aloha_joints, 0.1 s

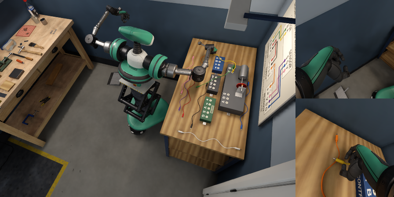R joints 107 79 -100 93 79 -50 25, 578 -435 18, -2 5 -100, 100 -9 -2, 9, tips 17 30 106, 18 64 108, 7 44 74, -10 40 66, -22 39 60. L joints 106 102 -64 115 106 -78 27, 423 393 227, 0 -34 -94, -100 -8 3, 9, tips 17 -30 106, 18 -64 108, 6 -43 74, -10 -40 66, -22 -39 60. Torso joints 182. Base. Camera -674 -742 1347, 36 36 -86, 55 -83 -11
[1.842, 1.783, -1.119, 1.999, 1.848, -1.355, 0.472, 0.09, 0.017, -0.030, 0.106, 0.018, -0.064, 0.108, 0.006, -0.043, 0.074, -0.010, -0.040, 0.066, -0.022, -0.039, 0.060, 1.861, 1.379, -1.750, 1.630, 1.375, -0.878, 0.435, 0.09, 0.017, 0.030, 0.106, 0.018, 0.064, 0.108, 0.007, 0.044, 0.074, -0.010, 0.040, 0.066, -0.022, 0.039, 0.060, 0.182, 0.000, 0.000, 0.000]

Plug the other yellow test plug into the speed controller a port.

[1.842, 1.783, -1.119, 1.998, 1.848, -1.355, 0.471, 0.10, 0.017, -0.030, 0.106, 0.018, -0.064, 0.108, 0.006, -0.043, 0.075, -0.010, -0.040, 0.066, -0.021, -0.039, 0.060, 1.843, 1.377, -1.755, 1.622, 1.369, -0.859, 0.429, 0.09, 0.018, 0.030, 0.107, 0.018, 0.064, 0.108, 0.007, 0.044, 0.074, -0.010, 0.040, 0.066, -0.021, 0.039, 0.060, 0.182, 0.000, 0.000, 0.000]
